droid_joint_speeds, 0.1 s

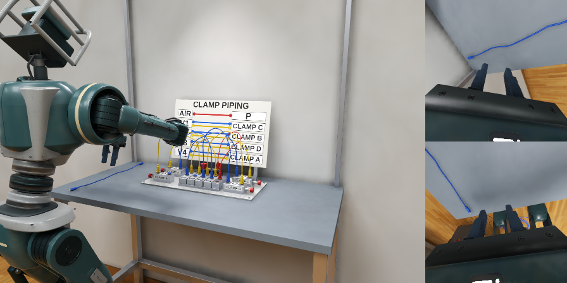R joints 71 14 -76 107 85 -95 95, 330 38 130, -18 15 -97, -9 -99 -13, 41. L joints 109 43 -125 104 74 -53 -61, 546 211 129, 43 -2 -90, -71 61 -35, 35. Torso joints 409. Base. Camera -665 -913 462, 89 42 -19, 43 -90 -1

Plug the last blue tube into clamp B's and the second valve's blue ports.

[-0.12, -0.47, 0.07, -0.59, 0.30, 0.02, 0.16, 0.63, -0.17, -0.38, 0.01, -0.68, -0.08, 0.27, -1.11, 0.68, 0.001, 0.000, 0.000, 0.00]
